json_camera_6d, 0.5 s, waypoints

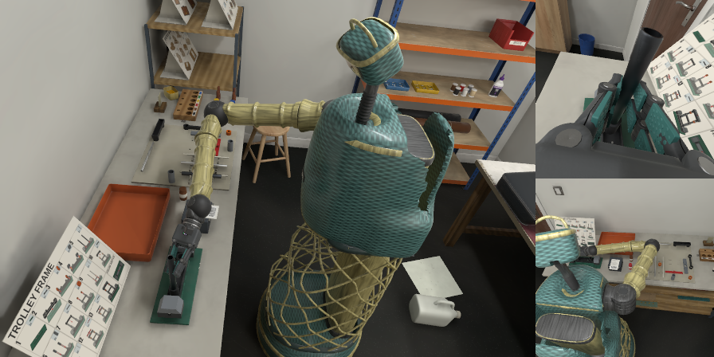R -311 300 1227, -29 87 -40, -96 -25 15, 19. Base. Camera 1223, 10 -75 -65
{"arm": {"position": [-0.311, 0.300, 1.227], "rotation": [-0.024, -0.426, -0.904, -0.956, -0.255, 0.146], "gripper": 0.019}, "base": [0.000, 0.000, 0.000]}

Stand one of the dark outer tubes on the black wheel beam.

{"arm": {"position": [-0.313, 0.314, 1.238], "rotation": [-0.025, -0.426, -0.904, -0.956, -0.255, 0.147], "gripper": 0.009}, "base": [0.000, 0.000, 0.000]}
